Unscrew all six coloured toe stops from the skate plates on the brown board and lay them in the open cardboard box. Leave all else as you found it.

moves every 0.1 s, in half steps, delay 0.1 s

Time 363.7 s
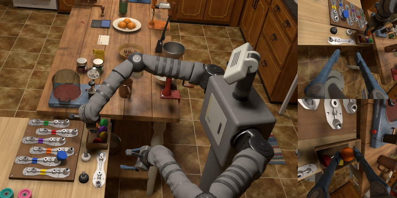C541 R460834574500585553489447584046e510742595 L505809500448570548527460588053e570736396

R500538498
R500528500
R500520500
R500512500
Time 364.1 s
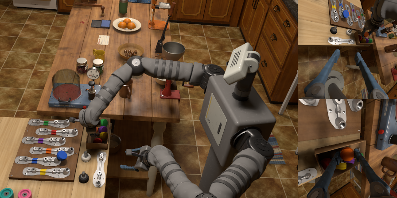C541 R460840574500585553489447584046e510746594 L505809500448570548527460588053e570736396

hold
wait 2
R500500500500500500510
R500500500500500500508
hold
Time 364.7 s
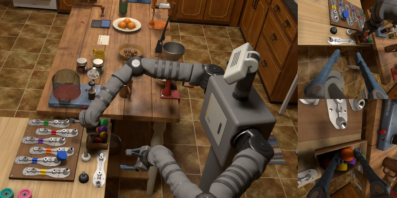C541 R460842574500585553489448584046e510748594 L505809500448570548527460588053e570736396

hold
R500496498
R501480492
R500460482500502502500
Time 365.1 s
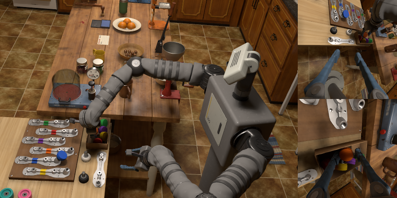C541 R460841574500585553489448584054e510747594 L505809500448570548527460588053e570736396

R493442465499510510500
R488434451496524520500
R483444442490552541500e500462478
R477458442483576559500e501466484
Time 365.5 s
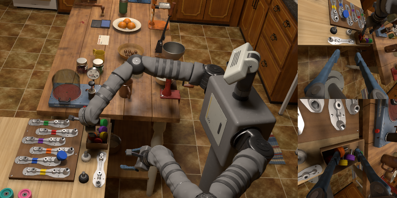C541 R459833569498585552496448585054e510742592 L505809500448570548527460588053e570736396

R477474444478594570500
R475482448473602574500
R476490452469606574500e502484504
R474494454466608571500
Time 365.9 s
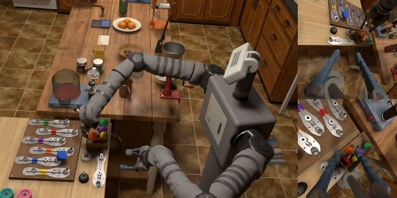C541 R455828559490589545554467578054e510737590 L505809500448570548527460588053e570736396

R476498456460608569500
R476496456458608567500e503488508
R478496458454608562500e503494514
R476496458451608560500
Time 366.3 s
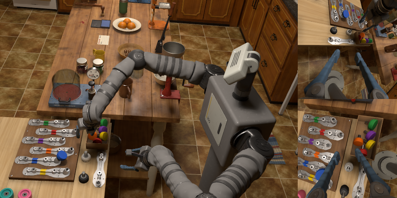C541 R451827552478591536595511531054e511734590 L505809500448570548527460588053e570736396

R477496460447608556500
R478496458443608553500
R480496458439608549500e501496510
R478498458436608547500e501508514
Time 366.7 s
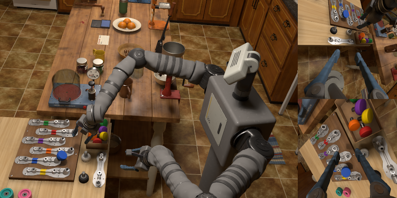C541 R447826545466590526583542463054e511733591 L505809500448570548527460588053e570736396

R478496458432606542500
R476496456428606540500
R476496454427604536500
R476496452423604533500
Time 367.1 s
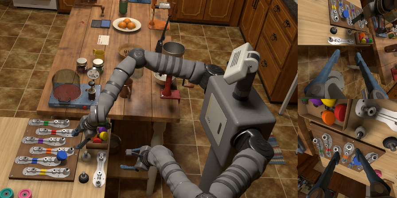C541 R443825538456588516531532410054e511734593 L505809500448570548527460588053e570736396

R474496450421602529500
R473494447419600525500
R472494449426588520500e497512490
R476494454436572516500e497510488
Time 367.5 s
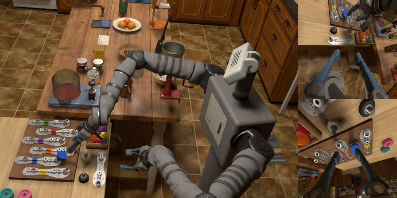C541 R439825529447585506470488405054e511736592 L505809500448570548527460588053e570736396

R485496469459544510500
hold
R496500496492506501500
hold
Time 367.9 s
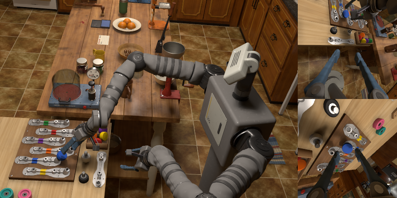C541 R436824523443582500444461426054e510737590 L505809500448570548527460588053e570736396

hold
hold
R496506502486520501504
R490516501472542500500
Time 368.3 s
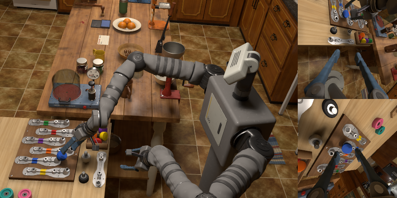C541 R436824523443582500444460427054e510737590 L505809500448570548527460588053e570736396

R480528500460558500500
R474536500460558500500
R472540500470542499500
R474540500
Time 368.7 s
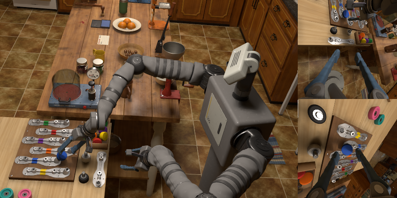C541 R433828523442582500427449454058e510741589 L505809500448570548527460588053e570736396

R476534500
R482528500
R486520499
R490514499
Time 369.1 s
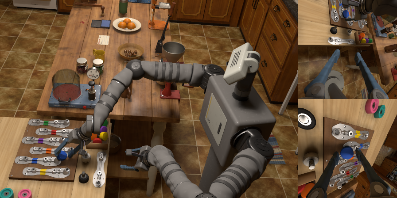C541 R429834523443582500423447465058e509747586 L505809500448570548527460588053e570736396

hold
hold
hold
R500502500502498500479
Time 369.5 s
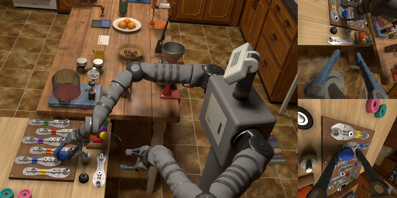C541 R428836523443582500423446464058e509749586 L505809500448570548527460588053e570736396

R500502500504496500500e500492496
R500500500510486501500
R500498498520472502500
R500498498540440502500
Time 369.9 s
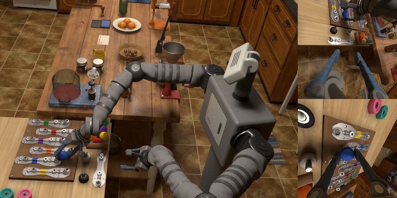C541 R428836523443582500425448460046e509748585 L505809500448570548527460588053e570736396

R500498498562410501500
R500498500578388501500e500486496
R500498500584380501500e501484494
R500498500584378501500e501484494
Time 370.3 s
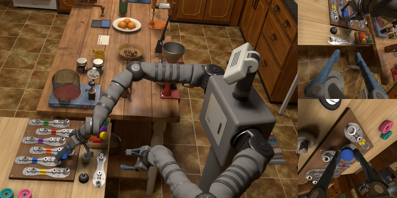C541 R428836523442582500458471414046e509747585 L505809500448570548527460588053e570736396

R500498498584378501500
R500498498586376502500e499504508
R500498500586376502500
R500496500584376501500
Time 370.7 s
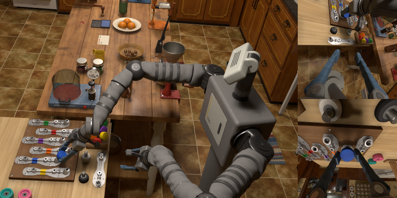C541 R428836523442582500527519406046e509746584 L505809500448570548527460588053e570736396

R500496500584378501500
R502496500584378501500
R502496500584378501500
R502494500586378502500e499500506
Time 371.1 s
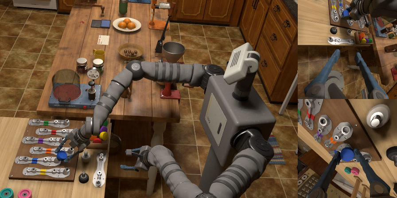C541 R428836523442582499577554465046e509746584 L505809500448570548527460588053e570736396

R502494500586378502500
R502494500586378502500
R502494500586378502500
R502492500586378502500
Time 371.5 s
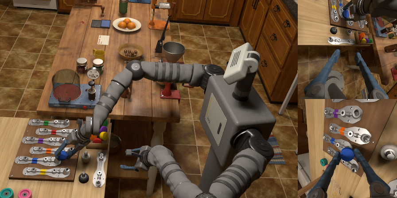C541 R428836523443582499571551549046e509746585 L505809500448570548527460588053e570736396

R502492500586378502500
R502492500586378502500
R502492500586378502500e500500502
R502490500586378502500
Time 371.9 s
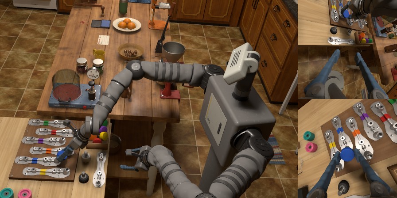C541 R428836523443582499515512598046e509745584 L505809500448570548527460588053e570736396

R502490500586378502500
R502490500586378502500
R502490500586378502500
R502490498586378502500e501482494
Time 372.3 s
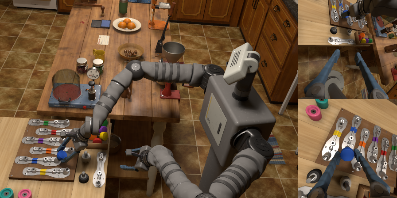C541 R428836523444583500448465578046e509746584 L505809500448570548527460588053e570736396

R502490498582384503500e501482494
R502490498558416501500e500484496
hold
hold
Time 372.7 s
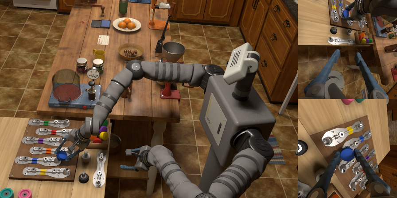C541 R428836523443582500419444516046e510744583 L505809500448570548527460588053e570736396

hold
R502492498500498502500
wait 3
R502492498498502502510
R502492498492512501500
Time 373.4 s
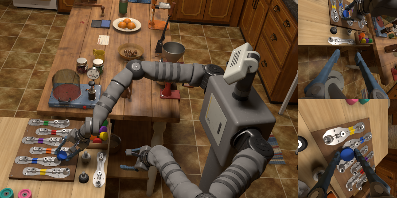C541 R428836523443582500418443511046e510744583 L505809500448570548527460588053e570736396

R502492498468546501500
R502492498442582501500
R504502502424610499500e499506508
R502508504416620499500e499510506
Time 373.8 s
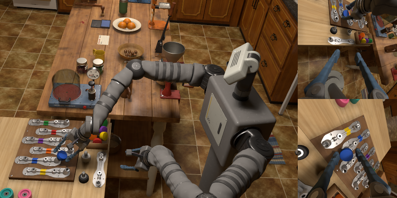C541 R428834522443582500424447537056e510744584 L505809500448570548527460588053e570736396

R500506502412624498500e499510506
R500504502412626498500e499512508
R500504502412626498500e499512506
R500502500412626498500e499512506
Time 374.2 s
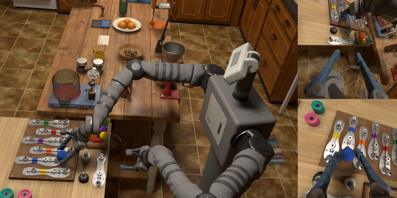C541 R428835523443582499474483595056e509746585 L505809500448570548527460588053e570736396

R500502500412626498500e499512506
R500504500412626498500e499514506
R498502500412626498500e499514506
R498500500412626500500
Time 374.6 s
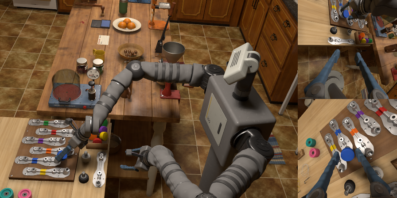C541 R428835523443582499544532584056e509748586 L505809500448570548527460588053e570736396

R498500500412626500500
R500502500412626498500
R500502500412624498500e499514506
R500500500412626498500e500512504
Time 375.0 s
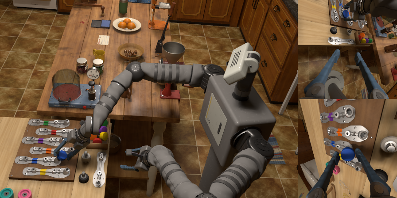C541 R428835523443582498581557509056e510751588 L505809500448570548527460588053e570736396

R500500500412626498500e500512504
R500500500412626498500e502516504
R500500502414626498500e501518506
R500500500412624500500e502518504
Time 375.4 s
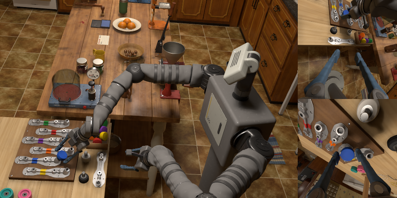C541 R428836523442582499557539428056e510753588 L505809500448570548527460588053e570736396

R500500500412626500500
R500502500412626500500
R500500500412626498500
R500500500412624498500e502518504
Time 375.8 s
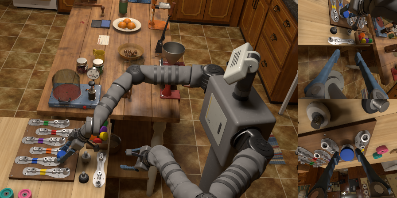C541 R428835523442581500490492401056e510756589 L505809500448570548527460588053e570736396

R500500502412624498500e502516504
R500500500418618499500e502516504
R500500500442586499500e502514502
R500500500468546501500e502508500
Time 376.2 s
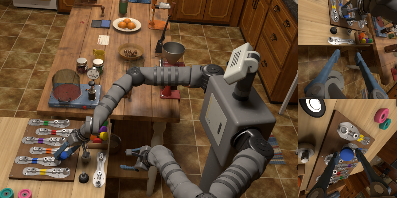C541 R428835523443582500431451447056e510759590 L505809500448570548527460588053e570736396

hold
hold
hold
hold
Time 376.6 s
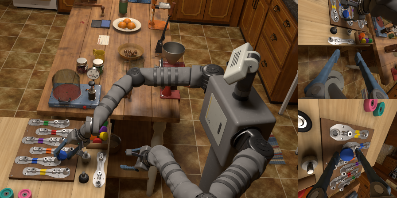C541 R428835523442582500422445469056e510760590 L505809500448570548527460588053e570736396

R500500500502498500481
R500500500504494500500
R500500500510486499500
R500500500520472500500
R500500500542442500500
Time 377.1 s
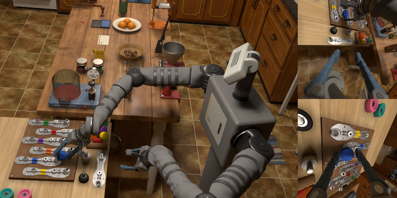C541 R428835523442582500423446466056e510760590 L505809500448570548527460588053e570736396

R498498500562410501500
R498498500576390501500e498478498
R498498500584380501500e496476496
R498498500586378502500e498476496
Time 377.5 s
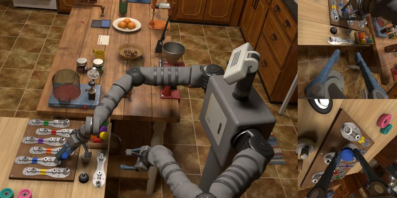C541 R428836523443582500448464423046e510759590 L505809500448570548527460588053e570736396

R498498500586376502500e498478496
R498498500586376502500e498478498
R498498500586376502500e498480496
R498496500586376502500e498480498
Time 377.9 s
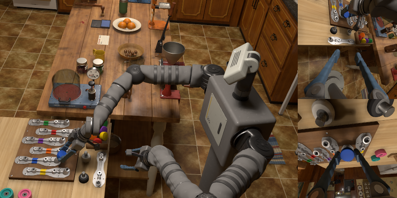C541 R428836523442582500516511402046e510755589 L505809500448570548527460588053e570736396

R500496500584376501500e498482498
R500496500584376501500e498482496
R500496500586376502500e498482496
R500496500586376502500e500482496
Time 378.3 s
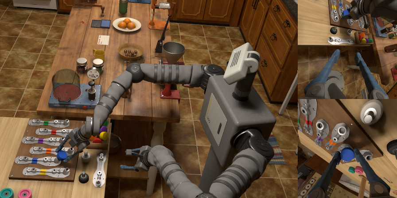C541 R428836523442582499572550452046e510752588 L505809500448570548527460588053e570736396

R500494500586376502500e500482496
R500494500586376502500e500482496
R500494500586376502500e501484494
R502494500586376502500e501484494
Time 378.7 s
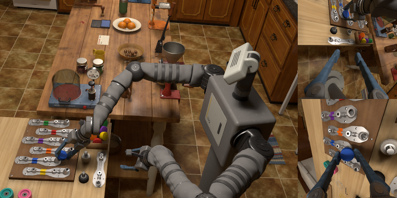C541 R428836523443582499576554537046e509749587 L505809500448570548527460588053e570736396

R502494500586378502500e501484494
R502492500586378502500e501484494
R502492500586376502500e501486494
R502492500586376502500e501484494
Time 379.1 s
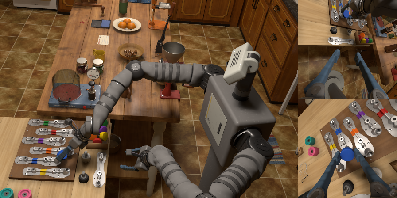C541 R428836523443582499525518595046e509747586 L505809500448570548527460588053e570736396

R502492500586376502500
R502492500586378502500
R502492500586376502500
R502492500586376502500
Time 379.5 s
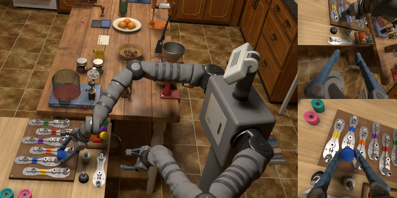C541 R428836523443582499456470584046e509745584 L505809500448570548527460588053e570736396

R502492500582384501500e501484492
R502492500558416501500
R502492498532454501500
hold
